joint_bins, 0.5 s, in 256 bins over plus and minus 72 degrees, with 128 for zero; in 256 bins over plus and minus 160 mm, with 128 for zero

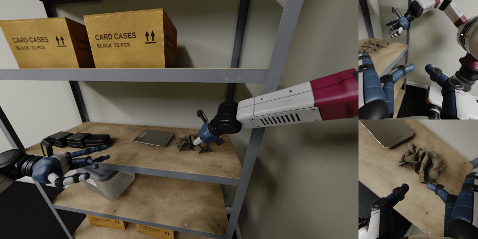R joints 136 7 52 92 -90 -30 126, 663 73 1071, 58 37 -72, 73 -63 27, 38, tips 0 -30 144, 23 99 132, 0 26 147, -23 99 132. L joints 152 123 50 111 150 82 -158, 369 377 1079, 28 -96 -8, -96 -28 7, 22, tips 0 24 143, 23 -99 133, 0 -15 144, -23 -99 133. Torso joints 184. Camera 179 28 1364, 88 28 -38, 30 -95 0

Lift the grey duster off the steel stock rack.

122 125 125 124 104 133 165 78 128 128 128 128 128 129 128 128 128 128 128 129 131 141 124 126 133 132 121 69 128 132 130 128 127 128 128 121 130 128 127 128 127
